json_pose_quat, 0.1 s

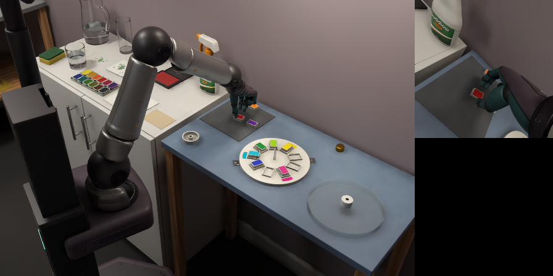R 593 169 42, 0 0 -100, 87 50 0, 31, tips 15 24 125, 24 70 125, 7 70 125, -10 41 65, -21 39 60. Base. Camera -180 -966 1006, 39 68 -62, 87 -50 0
{"arm": {"position": [0.593, 0.169, 0.042], "rotation": [0.001, 0.502, 0.865, 0.000], "gripper": 0.031, "thumb": [0.015, 0.024, 0.125], "index": [0.024, 0.070, 0.125], "middle": [0.007, 0.070, 0.125], "ring": [-0.010, 0.041, 0.065], "little": [-0.021, 0.039, 0.060]}, "base": [0.000, 0.000, 0.000]}

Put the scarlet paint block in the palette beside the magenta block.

{"arm": {"position": [0.593, 0.170, 0.037], "rotation": [0.000, 0.506, 0.862, 0.001], "thumb": [0.015, 0.023, 0.125], "middle": [0.006, 0.070, 0.125], "ring": [-0.010, 0.040, 0.066]}}
